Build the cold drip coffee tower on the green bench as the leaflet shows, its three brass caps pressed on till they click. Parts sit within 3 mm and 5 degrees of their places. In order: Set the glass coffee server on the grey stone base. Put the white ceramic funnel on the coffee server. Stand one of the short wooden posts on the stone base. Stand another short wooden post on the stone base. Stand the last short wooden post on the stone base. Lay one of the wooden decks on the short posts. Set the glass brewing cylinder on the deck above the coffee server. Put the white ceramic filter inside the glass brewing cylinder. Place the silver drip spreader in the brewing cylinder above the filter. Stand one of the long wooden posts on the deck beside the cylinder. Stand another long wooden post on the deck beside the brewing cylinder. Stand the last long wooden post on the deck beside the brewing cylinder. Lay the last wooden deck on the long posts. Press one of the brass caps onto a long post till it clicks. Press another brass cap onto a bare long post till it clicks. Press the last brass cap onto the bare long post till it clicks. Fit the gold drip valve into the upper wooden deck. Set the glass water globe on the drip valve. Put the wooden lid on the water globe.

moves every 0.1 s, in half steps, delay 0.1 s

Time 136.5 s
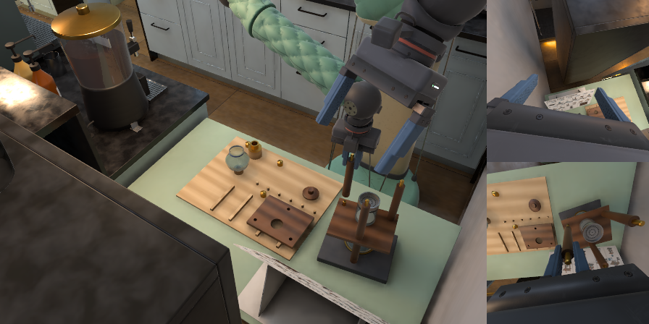C546 R558712445500600500587500451020e488626546 L528600351451581467451506587110e591554494

R502538506
R501524504
R501520504
R501520504
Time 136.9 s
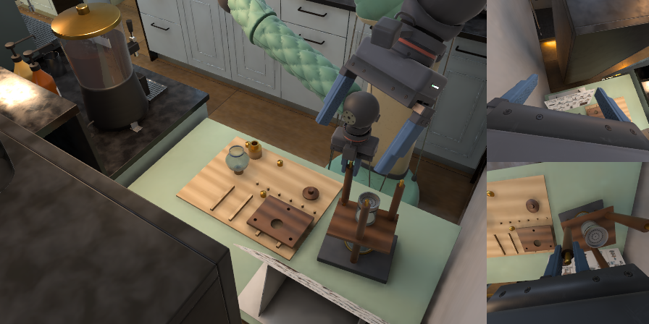C546 R558719445500600500587500451020e488630546 L528601351451581467451506587110e591554494

R500520503
R500518503
R501510502
hold
